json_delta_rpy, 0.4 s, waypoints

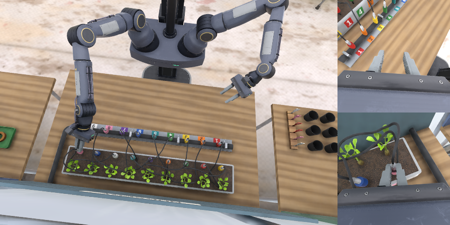R 748 -374 937, 69 -22 -69, -31 -95 0, 10. L 420 328 1020, 34 -62 -71, -87 -49 0, 43. Base. Camera 891 38 1957, -35 1 -94, -10 99 5

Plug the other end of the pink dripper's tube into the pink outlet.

{"right": {"position": {"x": -2.0, "y": -0.2, "z": -8.0}, "rotation": {"roll": 0.4, "pitch": 1.5, "yaw": 0.0}, "grip": 0.00}, "left": {"position": {"x": 1.3, "y": -0.8, "z": -0.7}, "rotation": {"roll": -0.2, "pitch": 0.3, "yaw": 0.3}}, "base": {"forward": -0.1, "left": 0.0, "turn_left": 0.0}}
